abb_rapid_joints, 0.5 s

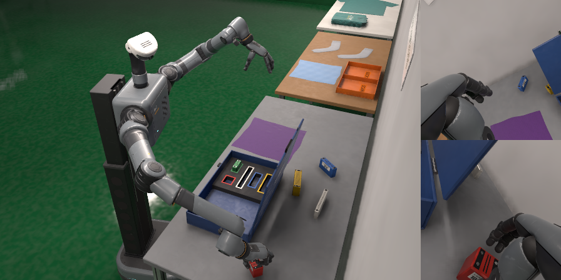R joints 55 74 -79 61 141 -35 -61, 629 -486 60, 8 4 -100, 87 49 9, 54, tips 17 13 124, 27 83 125, 6 83 125, -13 40 67. L joints 60 81 -19 117 82 -98 46, 540 277 501, 0 0 -100, -100 0 0, 96, tips 17 13 122, 29 -106 123, 6 -107 125, -18 -107 121. Torso joints 745. Base. Camera 647 -1326 1237, -17 79 -59, 98 20 -2
T_ROB_R: MoveAbsJ [55.4,73.6,-78.7,60.7,141.1,-35.1,-60.6], vmax, fine, tool0;
T_ROB_R: g_MoveTo 54.0;
T_ROB_R: Set_thumb [17.1,12.8,123.7];
T_ROB_R: Set_index [26.9,83.4,124.6];
T_ROB_R: Set_middle [5.6,83.2,124.7];
T_ROB_R: Set_ring [-13.1,40.2,66.6];
T_ROB_L: MoveAbsJ [60.4,81.0,-18.6,117.0,81.8,-97.6,46.4], vmax, fine, tool0;
T_ROB_L: g_MoveTo 96.0;
T_ROB_L: Set_thumb [16.9,12.7,121.9];
T_ROB_L: Set_index [29.1,-106.0,123.5];
T_ROB_L: Set_middle [5.6,-106.9,124.6];
T_ROB_L: Set_ring [-18.0,-107.0,121.0];
Set_torso [745.0];
Set_base [0.0,0.0,0.0];

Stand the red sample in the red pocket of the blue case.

T_ROB_R: MoveAbsJ [52.7,71.5,-75.4,58.4,139.3,-35.3,-61.4], vmax, fine, tool0;
T_ROB_R: g_MoveTo 51.5;
T_ROB_R: Set_thumb [16.5,15.3,123.5];
T_ROB_R: Set_index [26.7,79.1,124.8];
T_ROB_R: Set_middle [5.6,79.5,124.4];
T_ROB_R: Set_ring [-13.1,40.3,66.2];
